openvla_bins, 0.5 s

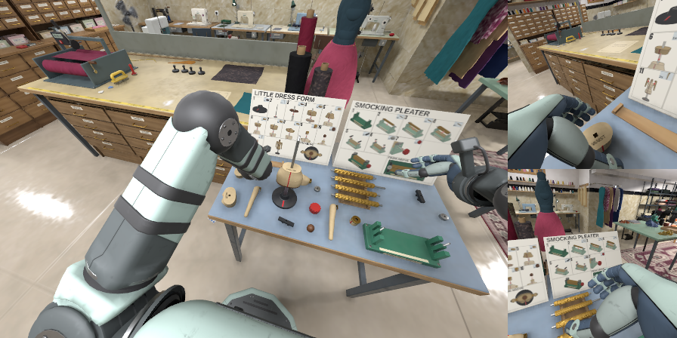R 364 -4 397, -35 0 94, 87 -37 33, 53, tips 13 6 104, 17 72 105, 3 72 105, -11 72 102. L -26 -23 713, 33 18 93, 83 42 -37, 68, tips 13 1 105, 18 -79 105, 3 -80 105, -10 -80 102. Base. Head 15 49. Camera 615, 0 -66 -75

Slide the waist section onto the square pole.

128 128 128 128 128 128 169 128 128 128 128 128 128 128 128 128 128 128 128 104 140 166 129 117 117 216 128 128 128 128 128 128 128 128 128 128 128 128 128 128 128 128 128
